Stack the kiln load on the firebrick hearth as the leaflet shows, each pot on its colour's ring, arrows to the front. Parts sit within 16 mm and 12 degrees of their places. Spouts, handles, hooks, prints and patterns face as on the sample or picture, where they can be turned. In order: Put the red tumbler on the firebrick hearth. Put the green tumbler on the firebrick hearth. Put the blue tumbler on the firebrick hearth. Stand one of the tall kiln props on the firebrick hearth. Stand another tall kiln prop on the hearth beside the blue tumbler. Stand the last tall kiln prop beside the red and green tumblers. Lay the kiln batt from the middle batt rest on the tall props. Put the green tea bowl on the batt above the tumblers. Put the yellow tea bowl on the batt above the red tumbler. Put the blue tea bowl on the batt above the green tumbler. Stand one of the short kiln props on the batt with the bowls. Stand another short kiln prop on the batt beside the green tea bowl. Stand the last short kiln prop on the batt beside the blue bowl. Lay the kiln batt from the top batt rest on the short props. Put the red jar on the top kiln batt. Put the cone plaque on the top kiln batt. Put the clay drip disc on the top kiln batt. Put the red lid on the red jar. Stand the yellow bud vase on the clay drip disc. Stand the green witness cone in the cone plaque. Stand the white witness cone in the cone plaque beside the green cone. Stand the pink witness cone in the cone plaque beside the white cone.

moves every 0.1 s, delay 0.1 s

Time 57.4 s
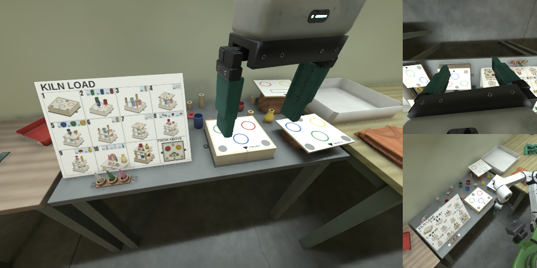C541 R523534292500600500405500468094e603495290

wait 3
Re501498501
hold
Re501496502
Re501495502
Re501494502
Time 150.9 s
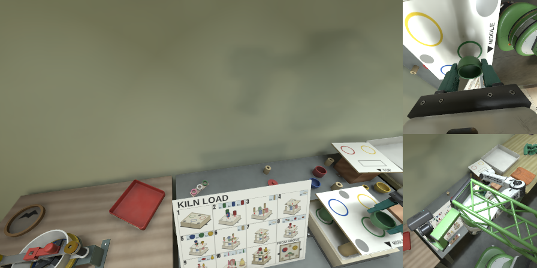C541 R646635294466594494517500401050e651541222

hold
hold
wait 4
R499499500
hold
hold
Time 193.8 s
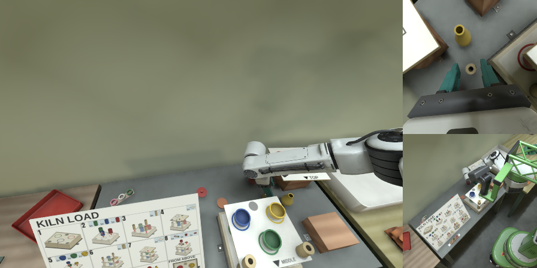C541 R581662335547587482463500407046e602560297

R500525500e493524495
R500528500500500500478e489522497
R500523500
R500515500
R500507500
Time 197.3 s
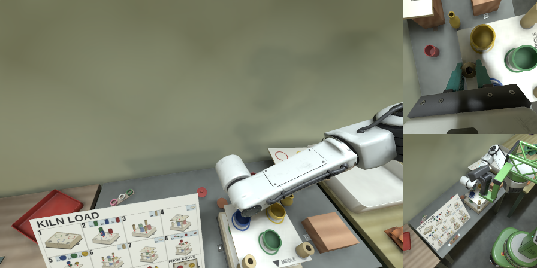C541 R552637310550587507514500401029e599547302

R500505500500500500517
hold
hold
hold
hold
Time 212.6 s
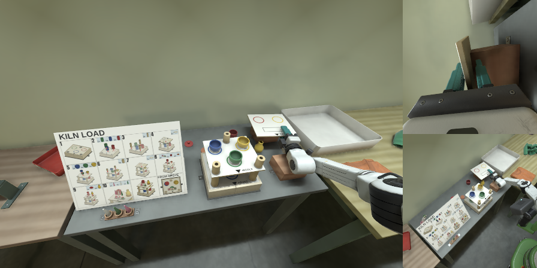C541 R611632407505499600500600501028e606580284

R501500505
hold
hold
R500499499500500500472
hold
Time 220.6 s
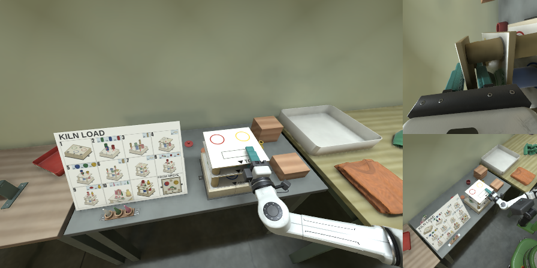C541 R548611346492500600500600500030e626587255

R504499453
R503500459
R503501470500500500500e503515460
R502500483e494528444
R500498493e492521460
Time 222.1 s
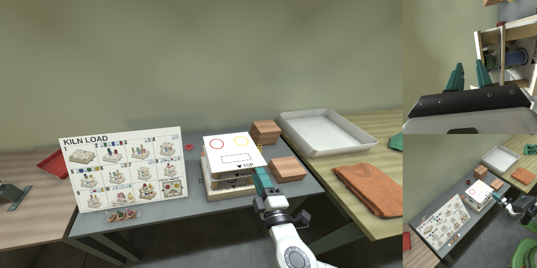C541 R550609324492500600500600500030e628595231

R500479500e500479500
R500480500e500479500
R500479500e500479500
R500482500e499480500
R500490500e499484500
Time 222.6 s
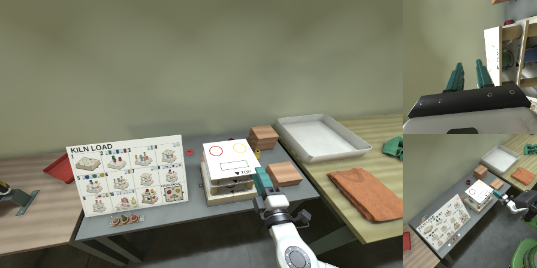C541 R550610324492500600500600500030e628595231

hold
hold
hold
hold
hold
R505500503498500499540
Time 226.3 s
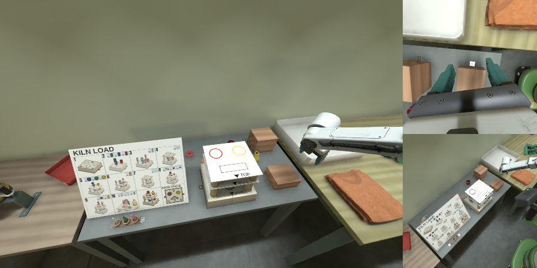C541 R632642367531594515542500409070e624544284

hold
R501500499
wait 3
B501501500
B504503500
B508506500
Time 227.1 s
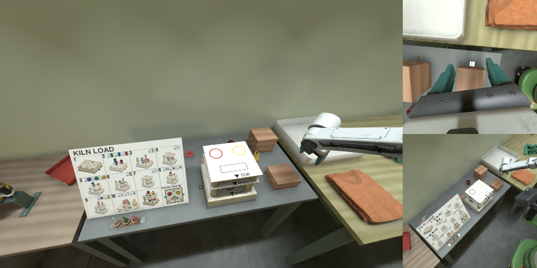C541 R632643366531594515542500409070e624544284

B512509500
B517512500
B521515500
B524518500
B527521500
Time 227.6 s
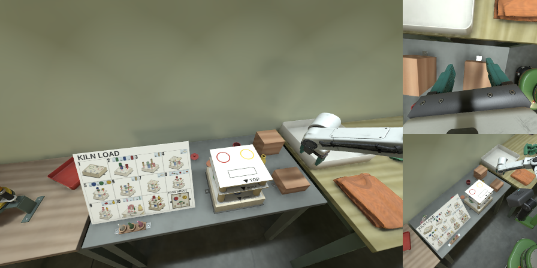C541 R632643366531594515542500409070e624544284

B530523500
B533524500
B535526501
B536527501
B538528500
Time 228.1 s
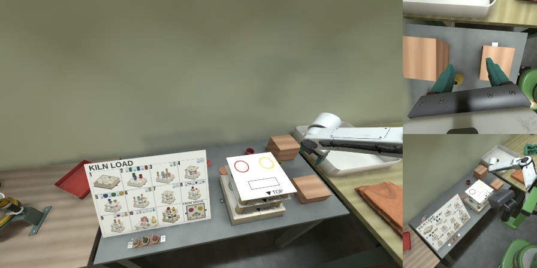C541 R632642366531594515542500409070e624544284

B539529500
B539529500
B539529500
B538529500
B537528500
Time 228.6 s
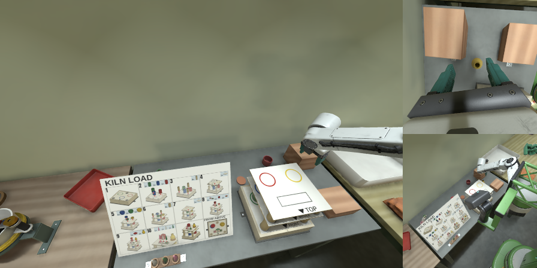C541 R632642366531594515542500409070e624544284

B536526501
B534525501
B531523500
B528521500
B525519500
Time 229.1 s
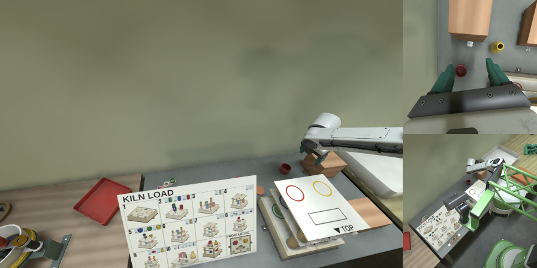C541 R633642366531594515542500409070e626544283

B522517500
B518514500
B514510500
B510507500
B506504500
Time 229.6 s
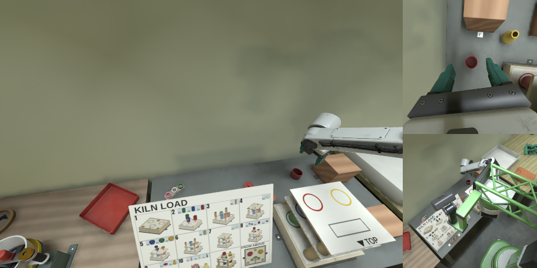C541 R632642366531594514542500409070e624544284

hold
hold
R501500499500503500500
R501502499500506500500e499509500
R501506499500509500500e498517499
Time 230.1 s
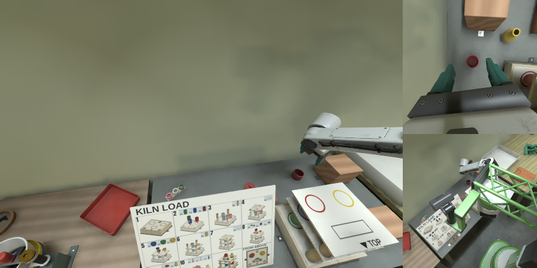C541 R633643366531594514539500408070e624544284

R503512498500512500500
R502525498500509500500
R500536499500505500500
R500541500
R500538500
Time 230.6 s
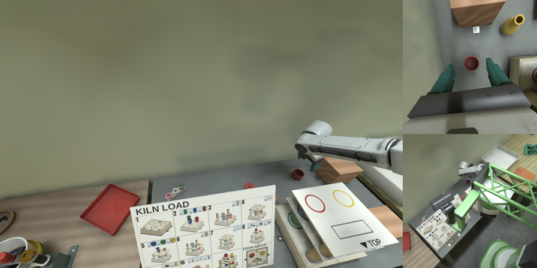C541 R633658366533594509525500403070e617559286

R500527499
R500516500
R500507500
hold
hold
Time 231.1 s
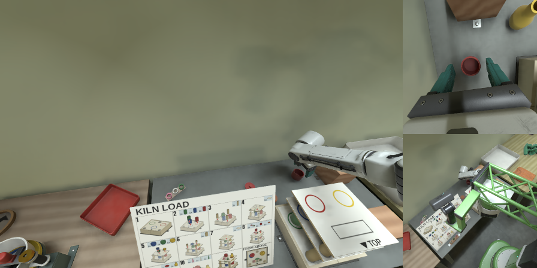C541 R633666366533594509526500403070e613566287

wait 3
R500500501
hold
hold
R499499500
hold
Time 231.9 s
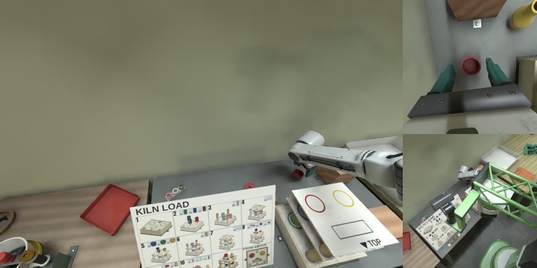C541 R633666366533594509526500403070e613566287

R500499500
R500504500
R500511500
R499520500
R500527500
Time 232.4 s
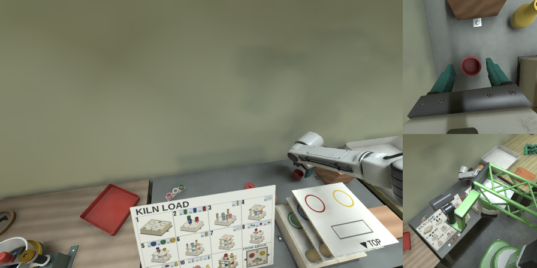C541 R633669366533594509526500403070e609570288

R500527500500500500477
R500519500
R500510500
hold
hold
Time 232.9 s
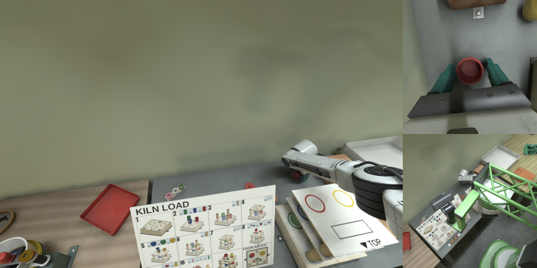C541 R633680366533594509526500403063e600578289

hold
R500500500
hold
R500500500500500500494
hold
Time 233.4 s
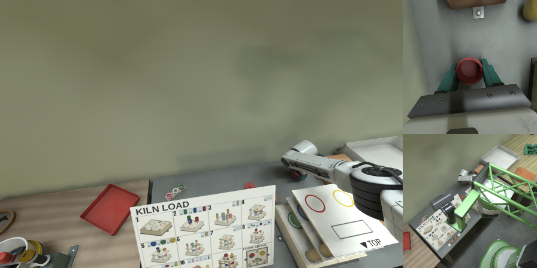C541 R633680366533594509526500403051e600578290

hold
R499493499
R498484497
R497472492e539478486
R493464487e544474480
R490458482
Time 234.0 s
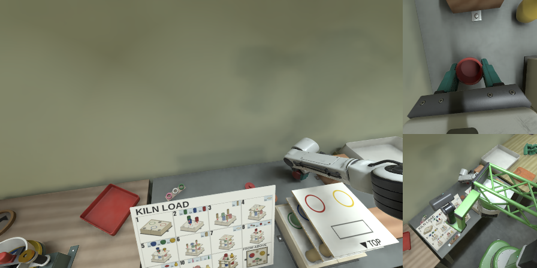C541 R632671364533594509526500403051e615570284

R488456478
R487456475
R486456474
R486456475e524467481
R487456475e520467483
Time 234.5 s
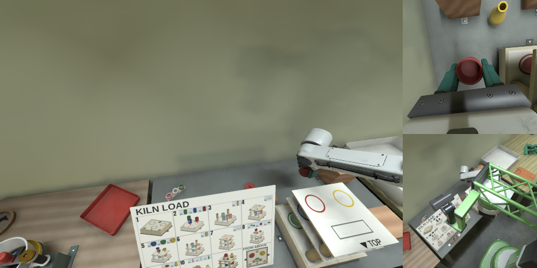C541 R625648351533594509526501403051e632553272

R486457474e517468484
R486458474
R487464476
R488472477
R484482472
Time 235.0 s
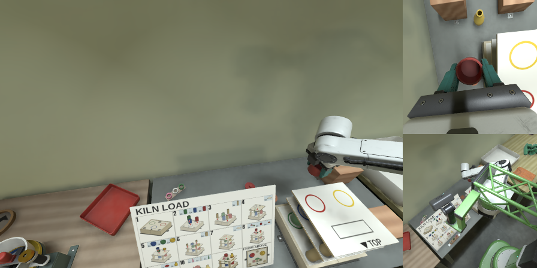C541 R618627338533594509526501403051e640539263

R479490464
R477496458
R476498456
R478499460
R482499467
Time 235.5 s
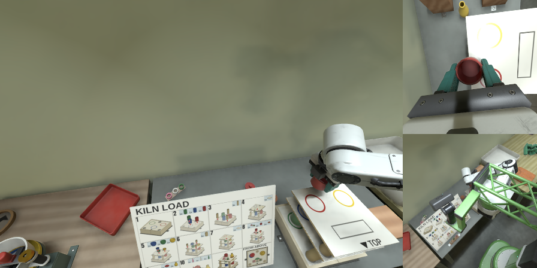C541 R607623317533594509526500403051e644538254

R487500476
R491500485
R496500493500500500500
R499500497
hold
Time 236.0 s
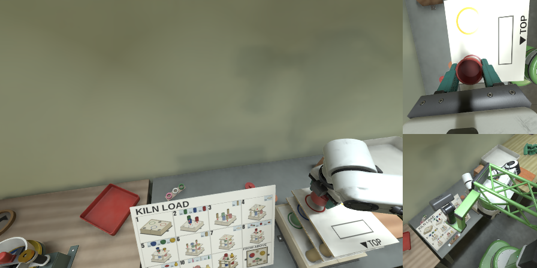C541 R602623308533594509526500403051e645539252

hold
R500504500
R500508501
R500510501
R500509500
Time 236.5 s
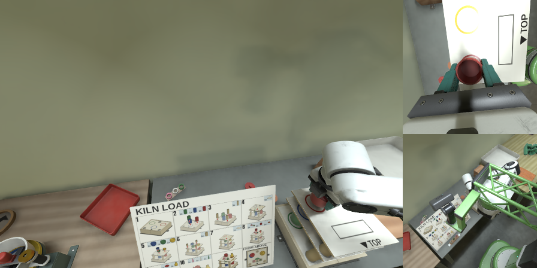C541 R602625308533594509526500403051e645541252

R500507500
R500505500500500500517
hold
hold
hold
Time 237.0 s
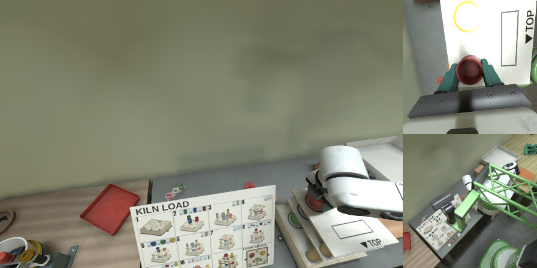C541 R602628308533594509526500403051e645542252

hold
hold
R500500500
hold
hold
hold
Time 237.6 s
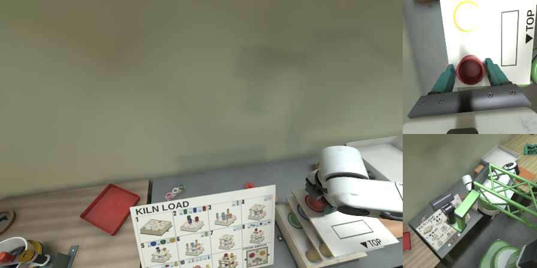C541 R602628308533594509526500403068e645542252

R500492500
R499483500e500485502
R497473500
R493467501500499501480
R479469505499498502500
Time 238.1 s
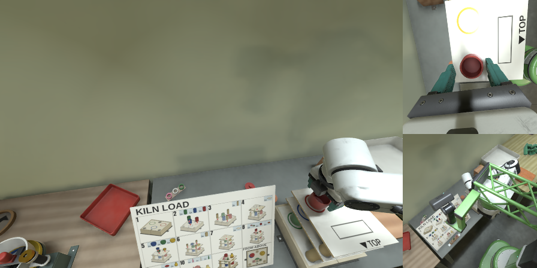C541 R600618308532594509526500404068e645535253

R463475510498496504500
R453482513497495505500
R450487513497495505500
R448490514497495505500
R447492514497495505500
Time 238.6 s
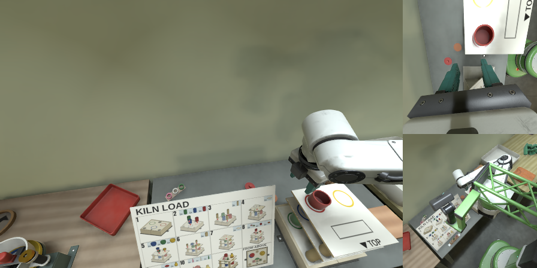C541 R576609315524597507534498406048e636533270

R448494514497495505500e472502538
R447497514497495506500e470504536
R447500514497495506500e468507534
R447502513497494506500
R448503514497494506500
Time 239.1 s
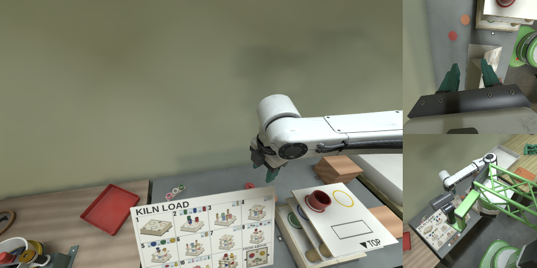C541 R547607322514599503544497410048e619536290

R448506514498495506500
R451515512498495505500
R455524511498495505500
R459532511498496504500e467522516
R462537510498496504500e468522513
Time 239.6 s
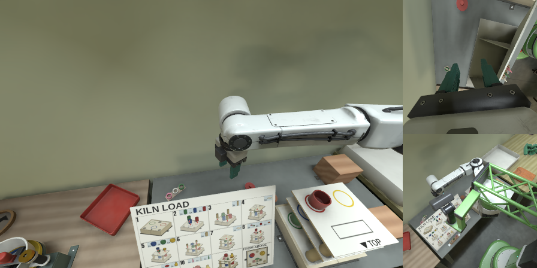C541 R522617329505600499552497415048e599546301

R464539509498496504500
R465539509499496504500
R464539510499497504500
R464539510499497504500
R465539510499496504500
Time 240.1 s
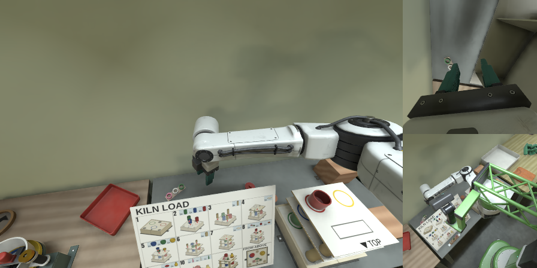C541 R502638334498600495558497418048e581560305

R465538509499496504500e462521501
R465538510499497504500e460520499
R464538510499497504500e457521497
R464539510498496504500e454522493
R466538510499496504500e452519491
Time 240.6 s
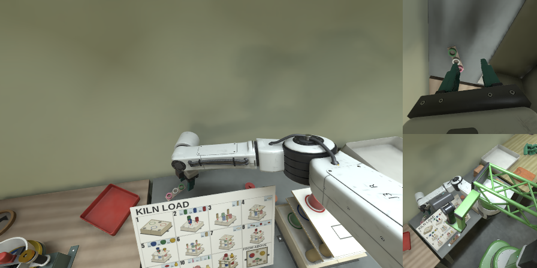C541 R482659339492599490564498423048e557572304

R470533509499497504500
R474527508499498503500
R482519506500498502500
R490512503
R496505502
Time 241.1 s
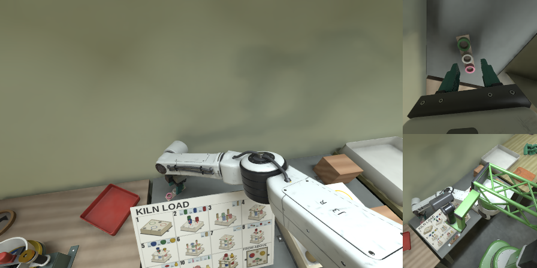C541 R470673342488599488567499426048e537578298

hold
hold
hold
R500505501
R501511502
R500517501
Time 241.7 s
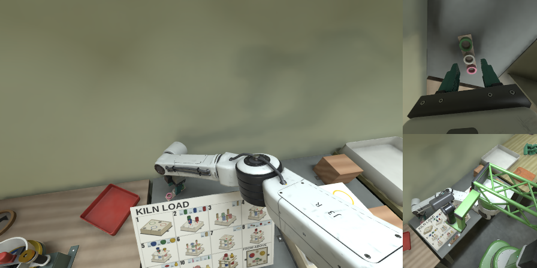C541 R470675342488599489567500426048e534579297

R500520501500500500474
R500517499
R501511500
hold
hold
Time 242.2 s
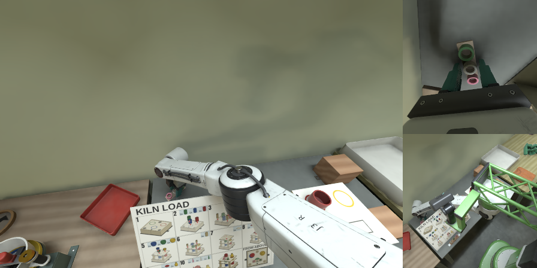C541 R470683342488599488567500426032e525582291

R500500500
hold
R500500500500500500491
hold
hold
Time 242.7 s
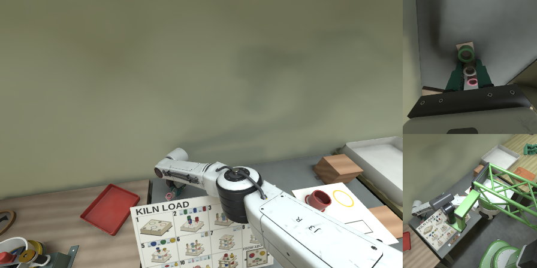C541 R470683342488599488567500426029e525582291

R501492499
R503484499
R510475497500501501500e545489522
R515470494500502501500e552486522
R521466492499503500500
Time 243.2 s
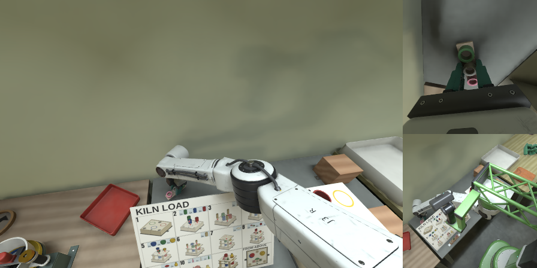C541 R473675341487599489566500425029e542578299

R526462490499503500500
R530459489500503500500
R532457488500503500500e553480508
R531457488499503500500
R532458488499503500500
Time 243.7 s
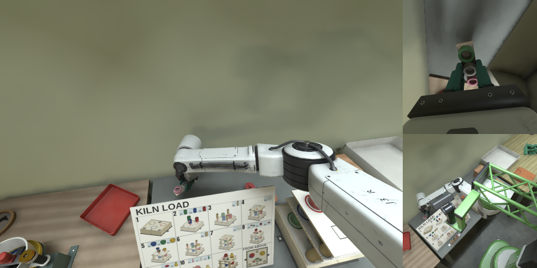C541 R487654336486599490562501421029e571569304

R531458488499504500500
R531457488499504500500e540478497
R531457489499503500500e537476496
R532457489499503500500e537476493
R531457489499503500500e535478491
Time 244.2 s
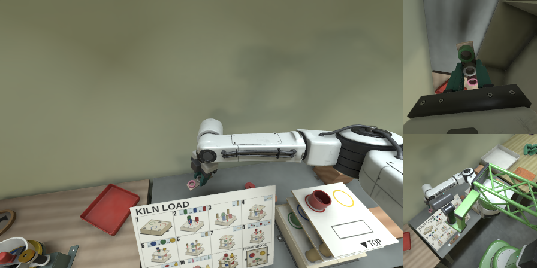C541 R504632330485598491556501417029e593558302

R531457489499503500500e533476490
R532459488500504500500
R535462487500504500500
R540469485499504500500
R545479484499505500500
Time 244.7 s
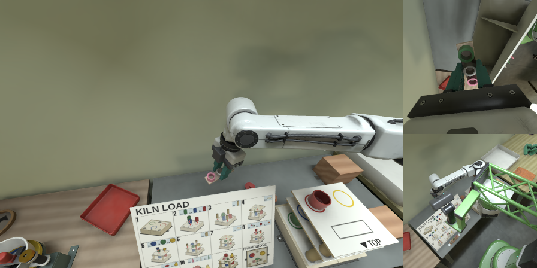C541 R521612324485599492551501414029e609549295

R548489483499505500500e540489467
R549496482499505500500
R550499482500505500500
R550499482500505500500
R550499482500506499500
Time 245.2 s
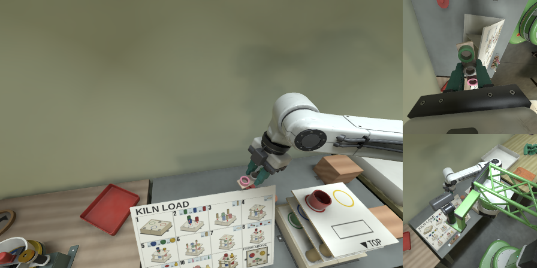C541 R546606314484598493543500410029e631544276

R550500481500506499500
R550501481500505500500e525494449
R549503482499505500500
R549506482499506500500
R549509482500505500500
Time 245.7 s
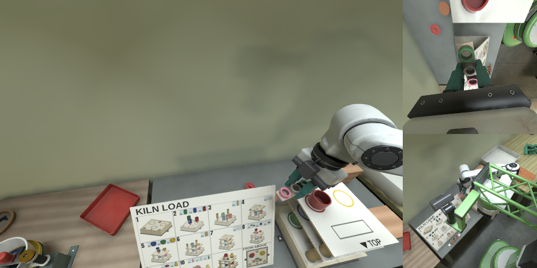C541 R576608304483598494532500405029e648543243

R549512481500505499500
R548515482500505499500
R547517483500505500500
R546520483500505500500e501503460
R542522484500505499500
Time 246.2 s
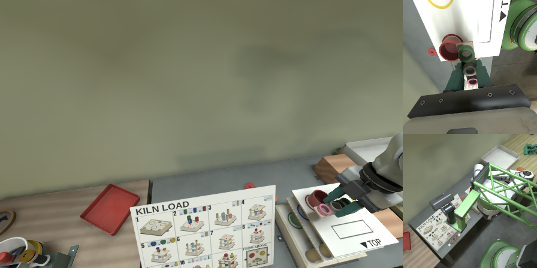C541 R602615294483598496523500403029e651545218

R535522487500504499500
R527519490500503500500
R518514493500502500500
R510508496
R504503499
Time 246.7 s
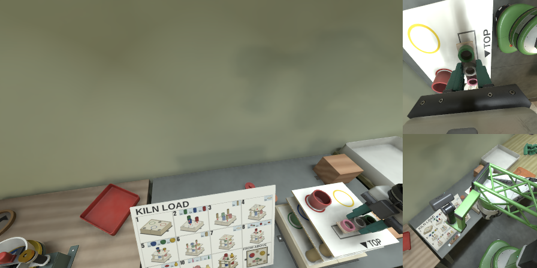C541 R617625288483598497517500401029e650548209

hold
hold
R499503500
R499507500
R500509500
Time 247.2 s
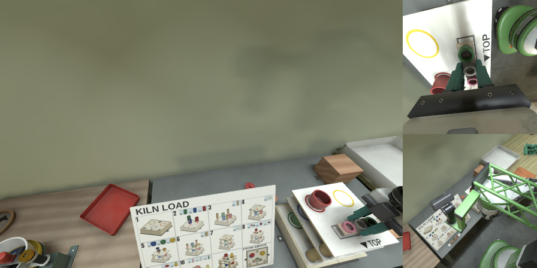C541 R618627288483598497517500401029e650549209

R500510500
R500508500
R500505500500500500517
hold
hold
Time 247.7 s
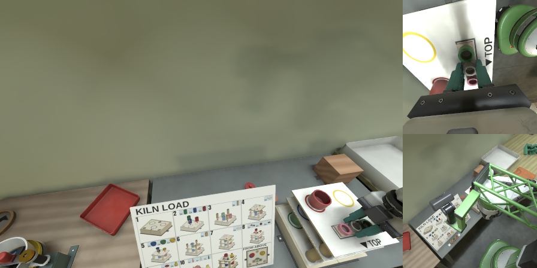C541 R618631288483598497517500401029e649552209

hold
hold
hold
hold
hold
R500492500
